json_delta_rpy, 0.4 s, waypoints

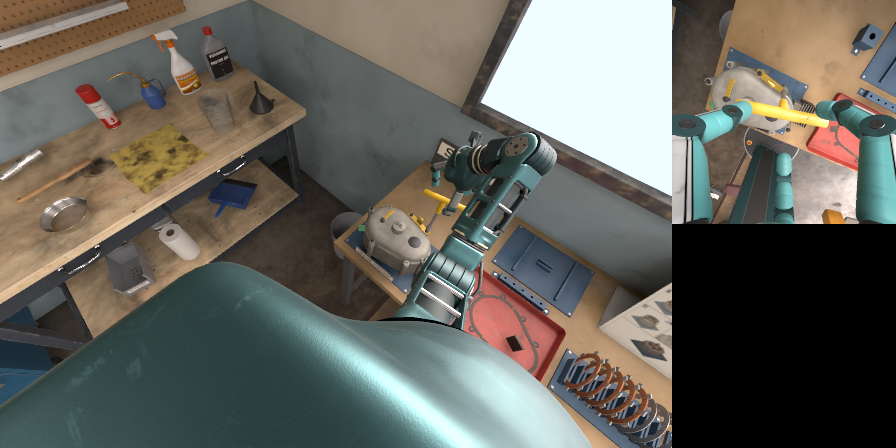R 590 154 320, 13 7 -99, -6 -99 -8, 76, tips 0 -46 152, 40 23 152, -40 23 152. Base. Camera 77 48 889, 36 37 -86, 72 -69 0

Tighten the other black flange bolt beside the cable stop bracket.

{"arm": {"position": {"x": -9.5, "y": -10.2, "z": -26.9}, "rotation": {"roll": 0.8, "pitch": -3.5, "yaw": 16.8}, "grip": 0.53, "thumb": {"thumb_x": 0.0, "thumb_y": -1.0, "thumb_z": 0.0}, "index": {"index_x": 0.5, "index_y": 0.7, "index_z": 0.0}, "middle": {"middle_x": -1.1, "middle_y": 0.3, "middle_z": 0.0}}, "base": {"forward": -0.1, "left": 0.0, "turn_left": 0.0}}
